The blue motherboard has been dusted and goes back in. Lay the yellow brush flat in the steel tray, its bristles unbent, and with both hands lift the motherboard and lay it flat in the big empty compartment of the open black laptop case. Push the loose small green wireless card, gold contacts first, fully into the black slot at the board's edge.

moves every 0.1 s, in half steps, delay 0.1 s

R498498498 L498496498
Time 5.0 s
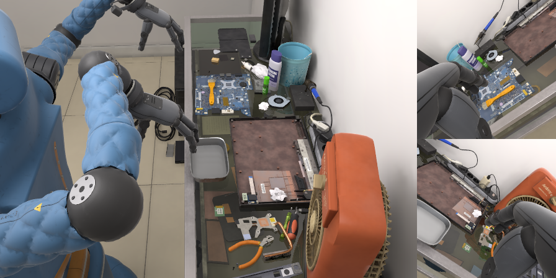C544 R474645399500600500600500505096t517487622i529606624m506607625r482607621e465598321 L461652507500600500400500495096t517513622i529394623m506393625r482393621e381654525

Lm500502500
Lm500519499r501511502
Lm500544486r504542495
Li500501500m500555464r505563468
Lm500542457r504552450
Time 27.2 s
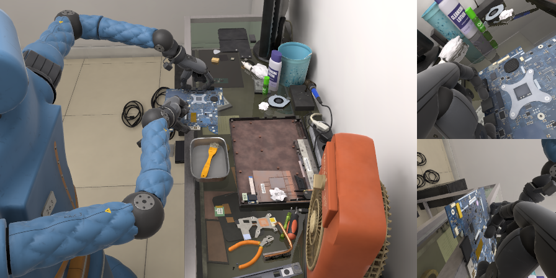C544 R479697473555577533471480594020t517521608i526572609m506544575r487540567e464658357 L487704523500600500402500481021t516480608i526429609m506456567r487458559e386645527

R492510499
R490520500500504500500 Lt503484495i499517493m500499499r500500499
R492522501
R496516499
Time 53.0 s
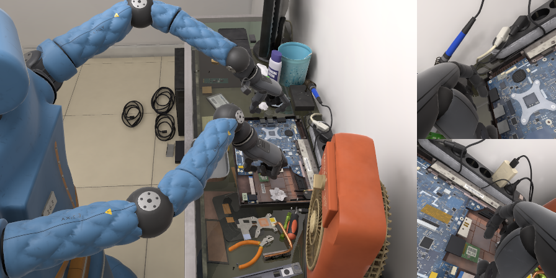C544 R534692416497600501599503488019t518522608i526571609m506544574r487540567e469645350 L544691477500600500402500480027t517483608i527425609m506456575r487460566e449616496

R469446480e512464470 L461444513
R462452477 L454452518
R460454476e509474463 L450460519e459490535
R462462477e507466471 L452468516
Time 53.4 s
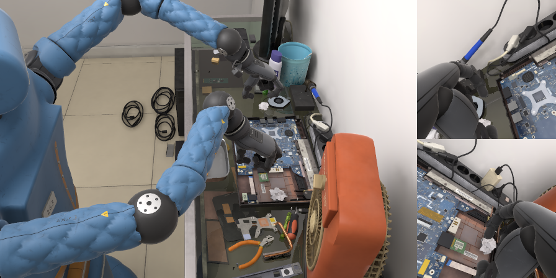C544 R528681412497600501599503488019t518522608i526571609m506544574r487540567e473637342 L537679480500600500402500480027t517483608i527425609m506456575r487460566e440609502

R467470482e503472472 L461474513
R480482488 L477484506
R493494493 L492492501
hold
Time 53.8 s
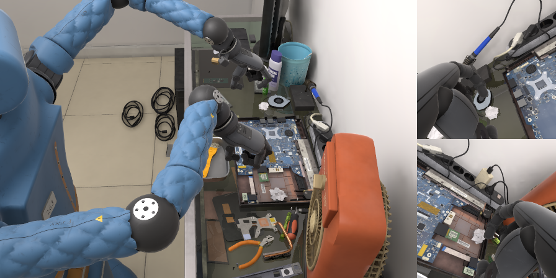C544 R521675409497600501599503488019t518522608i526571609m506544574r487540567e474631335 L529674484500600500402500480027t517483608i527425609m506456575r487460566e433608508

hold
hold
hold
R498498500
R498498502
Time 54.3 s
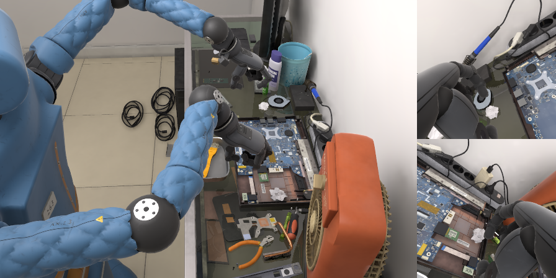C544 R522675408497600501599503488019t518522608i526571609m506544574r487540567e474631335 L529674484500600500402500480027t517483608i527425609m506456575r487460566e433608508

hold
hold
hold
hold
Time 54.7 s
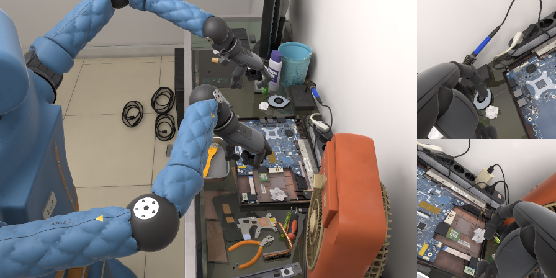C544 R521675409497600501599503488019t518522608i526571609m506544574r487540567e474631336 L529674484500600500402500480027t517483608i527425609m506456575r487460566e433608508

hold
hold
hold
hold
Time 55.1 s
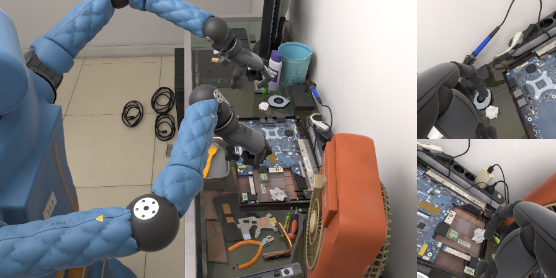C544 R521675409497600501599503488019t518522608i526571609m506544574r487540567e474631336 L529674484500600500402500480027t517483608i527425609m506456575r487460566e433608508

hold
hold
hold
hold
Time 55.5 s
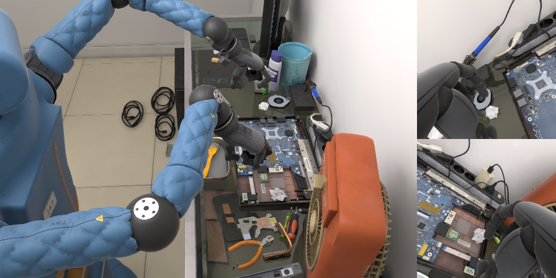C544 R521675409497600501599503488019t518522608i526571609m506544574r487540567e474631336 L529674484500600500402500480027t517483608i527425609m506456575r487460566e433608508

done
